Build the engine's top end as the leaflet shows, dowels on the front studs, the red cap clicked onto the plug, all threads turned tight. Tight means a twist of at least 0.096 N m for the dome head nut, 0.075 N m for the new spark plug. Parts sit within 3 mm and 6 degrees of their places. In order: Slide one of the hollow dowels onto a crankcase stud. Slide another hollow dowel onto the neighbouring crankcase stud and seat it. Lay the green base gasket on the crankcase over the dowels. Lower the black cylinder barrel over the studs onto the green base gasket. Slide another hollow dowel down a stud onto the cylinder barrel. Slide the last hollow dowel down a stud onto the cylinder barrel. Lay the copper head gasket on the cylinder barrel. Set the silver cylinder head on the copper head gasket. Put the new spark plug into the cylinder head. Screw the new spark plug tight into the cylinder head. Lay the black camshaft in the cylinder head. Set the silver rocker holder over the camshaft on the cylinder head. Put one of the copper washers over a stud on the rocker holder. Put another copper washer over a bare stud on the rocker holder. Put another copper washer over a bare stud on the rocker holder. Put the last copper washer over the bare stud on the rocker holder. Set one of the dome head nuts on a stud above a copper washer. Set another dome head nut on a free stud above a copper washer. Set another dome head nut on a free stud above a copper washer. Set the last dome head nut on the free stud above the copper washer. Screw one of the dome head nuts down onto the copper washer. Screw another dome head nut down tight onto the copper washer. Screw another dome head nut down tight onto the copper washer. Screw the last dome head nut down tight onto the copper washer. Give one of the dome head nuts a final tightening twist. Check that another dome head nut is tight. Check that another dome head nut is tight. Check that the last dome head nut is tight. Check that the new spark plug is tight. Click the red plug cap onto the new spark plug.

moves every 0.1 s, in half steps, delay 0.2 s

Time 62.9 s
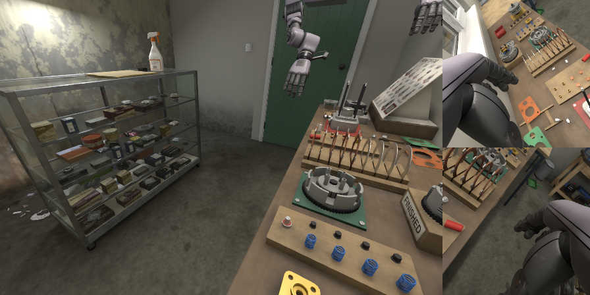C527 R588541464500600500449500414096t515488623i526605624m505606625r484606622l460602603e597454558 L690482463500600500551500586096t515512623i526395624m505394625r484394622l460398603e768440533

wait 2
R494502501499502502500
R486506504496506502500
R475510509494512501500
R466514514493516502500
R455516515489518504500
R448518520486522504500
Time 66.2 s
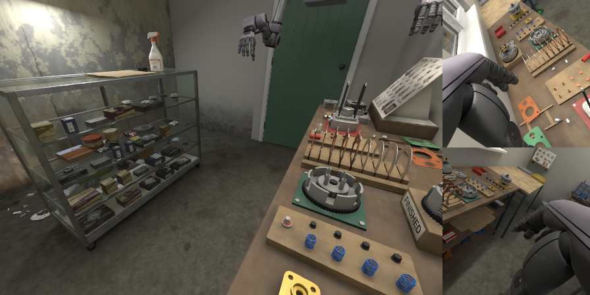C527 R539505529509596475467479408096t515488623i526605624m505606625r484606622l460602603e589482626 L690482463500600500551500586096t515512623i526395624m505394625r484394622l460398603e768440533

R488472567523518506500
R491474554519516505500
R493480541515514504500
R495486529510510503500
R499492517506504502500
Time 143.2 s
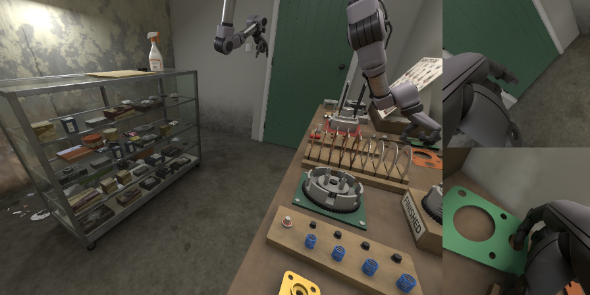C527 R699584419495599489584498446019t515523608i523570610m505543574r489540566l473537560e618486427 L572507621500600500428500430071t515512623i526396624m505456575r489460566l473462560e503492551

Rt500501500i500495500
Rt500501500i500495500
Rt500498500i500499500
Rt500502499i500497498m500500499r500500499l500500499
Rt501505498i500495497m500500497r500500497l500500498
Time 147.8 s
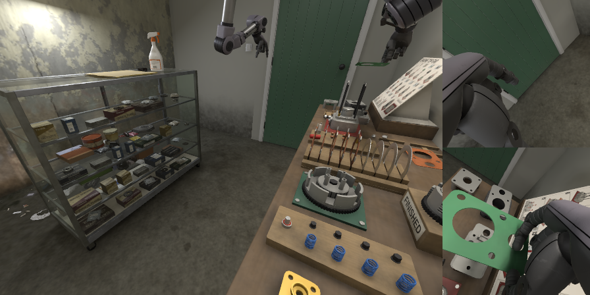C527 R691513488487598486554519582015t515525609i522564611m505545562r488543556l472540551e634469410 L572507621500600500428500430071t515512623i526396624m505456575r489460566l473462560e503492551

R464524486508440504500
R466524487510440505500
R466524487511440504500
R466524487510440502500
R466524487508440504500
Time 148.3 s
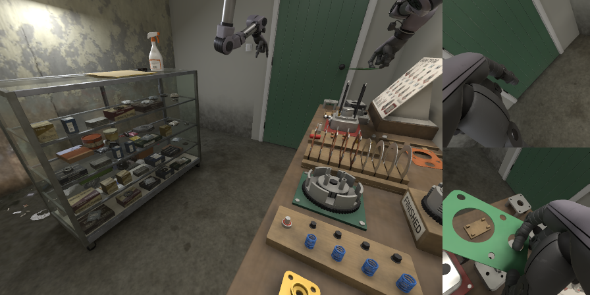C527 R682519485492599488501512599015t515525609i522564611m505545562r488543556l472540551e637461404 L572507621500600500428500430071t515512623i526396624m505456575r489460566l473462560e503492551

R468522490508440504500
R471520490508444504500
R474518491505452503500
R475516492504458502500
R479512494504466502500
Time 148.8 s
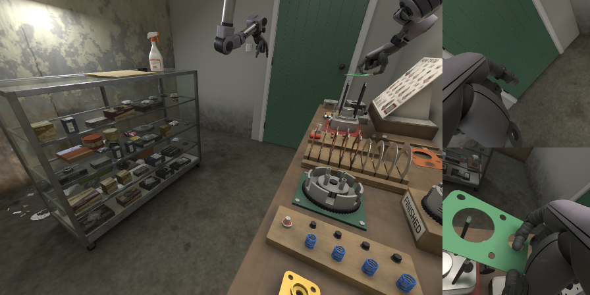C527 R672525482494600494444502583015t515525609i522564611m505545562r488543556l472540551e636467409 L572507621500600500428500430071t515512623i526396624m505456575r489460566l473462560e503492551

R485510494504474502500
R492506496501484502500
R496504498500490500500
hold
hold
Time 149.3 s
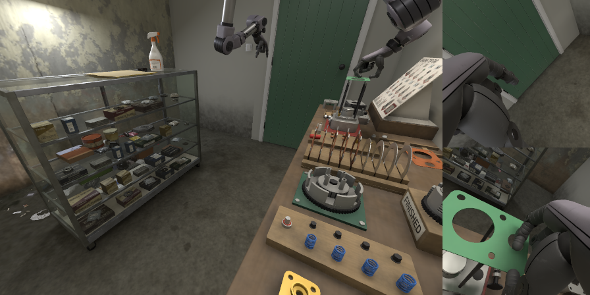C527 R668528481495600496425499566015t515525609i522564611m505545562r488543556l472540551e634471413 L572507621500600500428500430071t515512623i526396624m505456575r489460566l473462560e503492551

hold
R499506498498500501500
R497512497498500504500
R499516498
R502514499
R500512500
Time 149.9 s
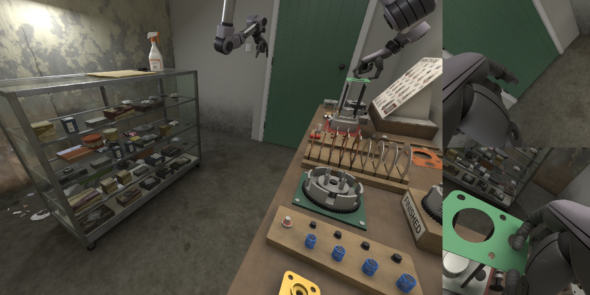C527 R668530480493600495424498565015t515525609i522564611m505545562r488543556l472540551e634473415 L572507621500600500428500430071t515512623i526396624m505456575r489460566l473462560e503492551

R500512500
R500514500
R500516500
R500518500
R500524500
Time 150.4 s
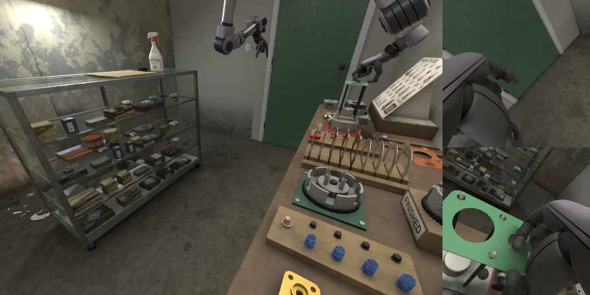C527 R668533480493600495424498565015t515525609i522564611m505545562r488543556l472540551e632475417 L572507621500600500428500430071t515512623i526396624m505456575r489460566l473462560e503492551

R500540500
R498554501
R500560500
R500562500
R500562500
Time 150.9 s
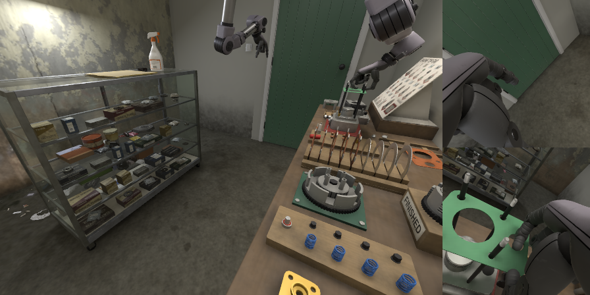C527 R668544480493600495424498565015t515525609i522564611m505545562r488543556l472540551e628481424 L572507621500600500428500430071t515512623i526396624m505456575r489460566l473462560e503492551

R500562500
R500562500
R500554500
R500540500
R500526500
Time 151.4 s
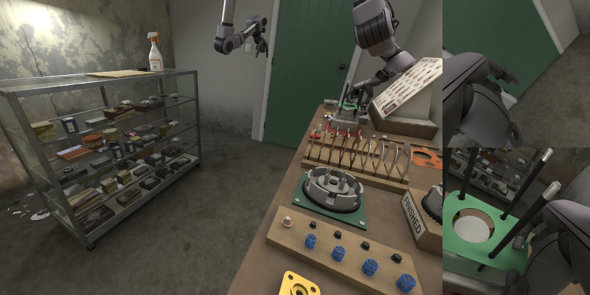C527 R668560480493600495424498565015t515525609i522564611m505545562r488543556l472540551e627485433 L572507621500600500428500430071t515512623i526396624m505456575r489460566l473462560e503492551

R500516500
R500512500
R502510499
R502510499
R500510500
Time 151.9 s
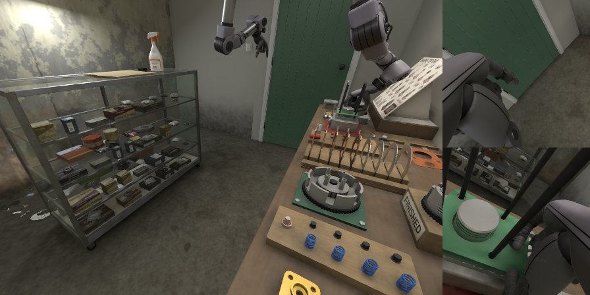C527 R668568480493600495424498565015t515525609i522564611m505545562r488543556l472540551e627486438 L572507621500600500428500430071t515512623i526396624m505456575r489460566l473462560e503492551

R498508501
R500506500
R500504500
hold
R500502500
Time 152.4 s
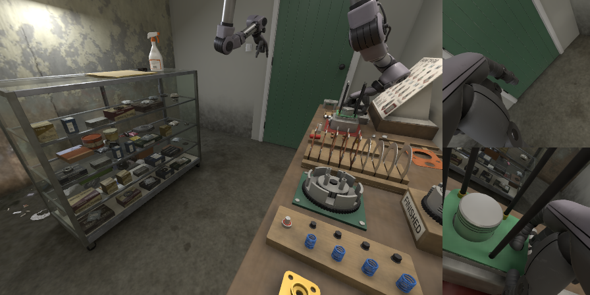C527 R668570480493600495424498565015t515525609i522564611m505545562r488543556l472540551e627486440 L572507621500600500428500430071t515512623i526396624m505456575r489460566l473462560e503492551

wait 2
Rt501505498i500494497
Rt500502499i500498499
Rt500499500i500501500
hold
Rt500498500i500501500
Rt500498500i500502500
Rt500497500i500504500
Rt500495500i501509500m500499503r500499503l500499502
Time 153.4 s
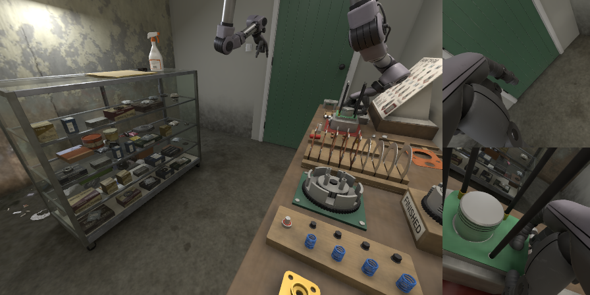C527 R668570480493600495424498565017t515523609i523565610m505545562r488543556l472540551e627486440 L572507621500600500428500430071t515512623i526396624m505456575r489460566l473462560e503492551

Rt500497500i501507500m500498507r500498506l501498505
Rt500499500m500499508r500497507l501498506
R500498500t500501500i500501499m500499507r500499505l500499505
R500490500m500500505r500500504l500500504
R500482500i500499500
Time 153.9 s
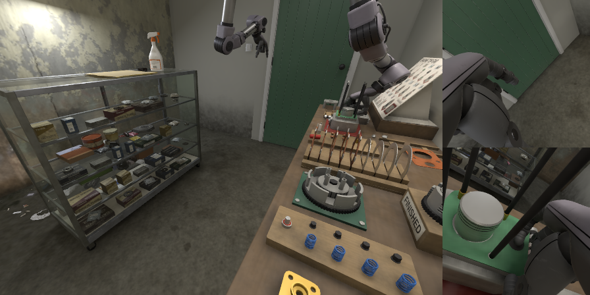C527 R668570480493600495424498565024t515519609i523573610m505543571r489540563l473538557e627486440 L572507621500600500428500430071t515512623i526396624m505456575r489460566l473462560e503492551

R501472502499504498500i500499500m500500502r500500502
R502464506499508498500
R505462509500516500500
R507464515502526499500
R511458519500536497500
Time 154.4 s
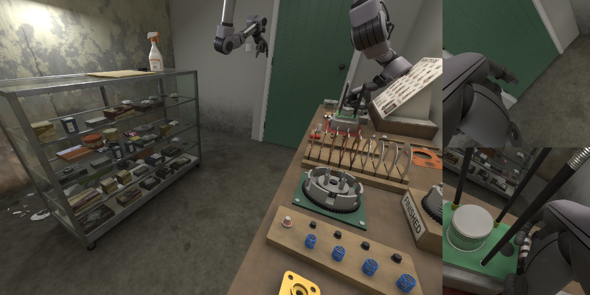C527 R668562482494600495429499570023t515520609i523573610m505543574r489540566l473538559e626485434 L572507621500600500428500430071t515512623i526396624m505456575r489460566l473462560e503492551

R512450524500544497500
R513440528500550497500
R513434531502554499500
R516430534502558499500
R517432533500558497500
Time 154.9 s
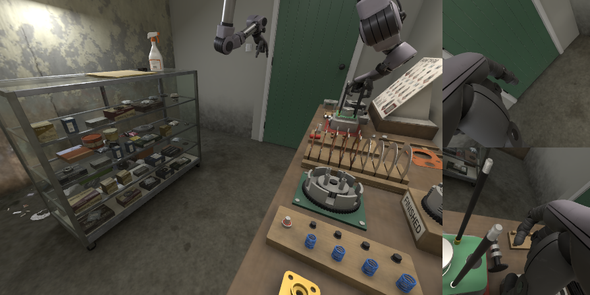C527 R671549488495600497459501591023t515520609i523572610m505543574r489540566l473538559e624482424 L572507621500600500428500430071t515512623i526396624m505456575r489460566l473462560e503492551

R517430535500560497500
R516430534500560497500
R516430534500560497500
R514432535500560497500
R514434532499556496500
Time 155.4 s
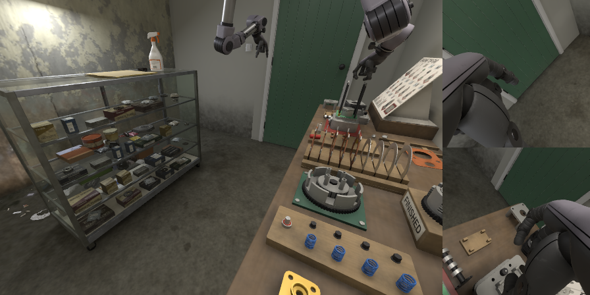C527 R676528498496600499518501598023t515520609i523572610m505543574r489540566l473538559e620480416 L572507621500600500428500430071t515512623i526396624m505456575r489460566l473462560e503492551

R513436531499554496500
R513444528499548498500
R512454524499540498500
R508462519499532498500
R504472515499524498500
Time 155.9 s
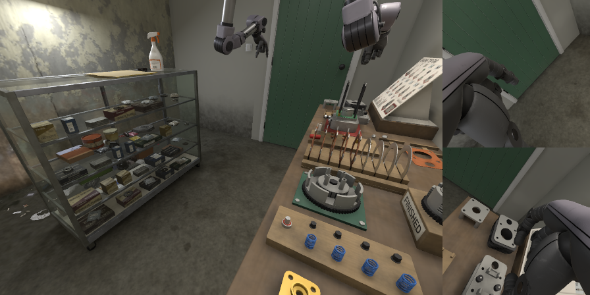C527 R680512506499600500561500579023t515520609i523572610m505543574r489540566l473538559e612489431 L572507621500600500428500430071t515512623i526396624m505456575r489460566l473462560e503492551

R505482509499516498500
R502490506499510498500
R503496503
hold
R500500500
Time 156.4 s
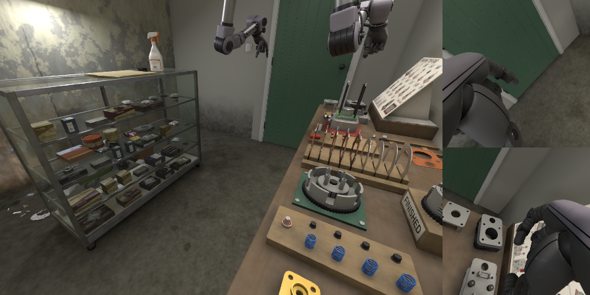C527 R681507508500600500572500570023t515520609i523572610m505543574r489540566l473538559e609492441 L572507621500600500428500430071t515512623i526396624m505456575r489460566l473462560e503492551

hold
hold
hold
hold
Li500499500m500499511
Lm500490532
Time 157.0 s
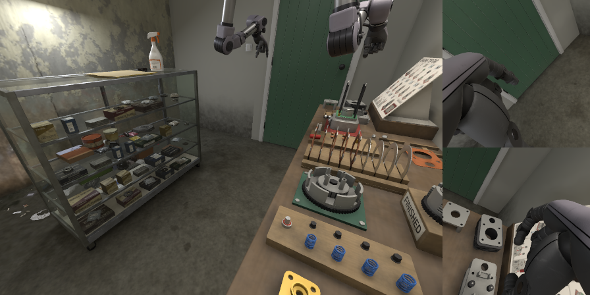C527 R681507508500600500572500570023t515520609i523572610m505543574r489540566l473538559e609492442 L572507621500600500428500430071t515512623i526396624m505456575r489460566l473462560e503492551

Lm500461547
Lm500441537
Lm500456518
Lm500475502
Lm500489499
